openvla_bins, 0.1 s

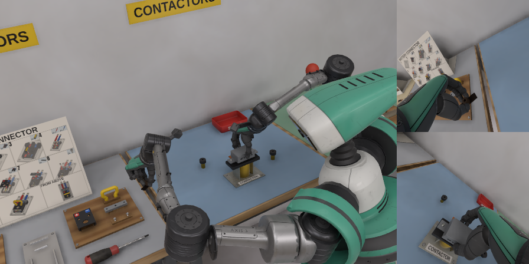R 159 69 1398, 7 85 51, -48 -42 77, 43, tips 15 17 124, 24 75 126, 7 75 125, -10 42 56, -22 42 51. L -169 163 1271, 9 85 51, 76 27 -59, 8, tips 15 -34 125, 24 -58 125, 7 -56 125, -10 -43 56, -22 -42 51. Base. Camera 896, -9 -85 -51

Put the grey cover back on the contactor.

128 130 129 128 128 128 76 128 128 128 128 128 128 128 128 128 128 128 128 128 128 128 128 128 128 128 128 128 0 128 128 128 128 128 128 128 128 128 128 128 128 128 128 128 128 128 128
